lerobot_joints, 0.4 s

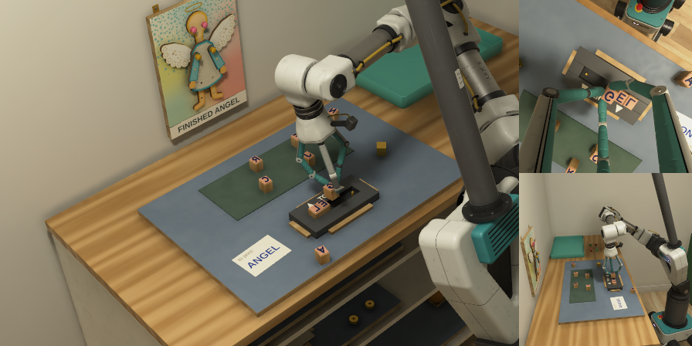R joints 144 28 -91 118 129 -98 8, 494 -46 86, -13 -15 -98, 14 98 -17, 16, tips 0 -8 195, 17 4 198, -17 3 198. Torso joints 100. Base. Camera -431 1085 1279, 56 -55 -62, -75 -66 -9
{"j1.pos": 144.2, "j2.pos": 28.2, "j3.pos": -91.1, "j4.pos": 118.2, "j5.pos": 129.2, "j6.pos": -97.9, "j7.pos": 8.5, "grip.pos": 9, "thumb_x.pos": 0.0, "thumb_y.pos": -8.1, "thumb_z.pos": 195.3, "index_x.pos": 16.6, "index_y.pos": 4.0, "index_z.pos": 198.0, "middle_x.pos": -17.2, "middle_y.pos": 3.3, "middle_z.pos": 197.8, "t1.pos": 100.0, "forward.pos": 0.0, "left.pos": 0.0, "turn_left.pos": 0.0}

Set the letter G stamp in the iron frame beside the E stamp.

{"j1.pos": 142.9, "j2.pos": 28.6, "j3.pos": -92.1, "j4.pos": 119.7, "j5.pos": 127.6, "j6.pos": -96.4, "j7.pos": 9.8, "grip.pos": 1, "thumb_x.pos": 0.0, "thumb_y.pos": -7.5, "thumb_z.pos": 195.1, "index_x.pos": 1.2, "index_y.pos": 0.5, "index_z.pos": 193.8, "middle_x.pos": -1.4, "middle_y.pos": 0.2, "middle_z.pos": 192.8, "t1.pos": 100.0, "forward.pos": -0.1, "left.pos": 0.0, "turn_left.pos": 0.0}
